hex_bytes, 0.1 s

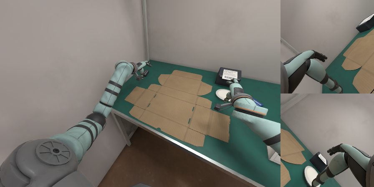R 395 413 395, 25 77 59, 30 -64 71, 81, tips 13 -11 103, 18 89 104, 3 90 105. L -1 388 602, 31 88 37, -55 48 -69, 81, tips 13 10 103, 18 -89 104, 3 -90 105. Base. Head 34 35. Camera 1312, -7 69 72, 99 11 0

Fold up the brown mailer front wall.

80A7F381D7F77FB7FC00080080080080080080080080080078E80D8E18CF81280C000800800800800800800800800800800800800800800
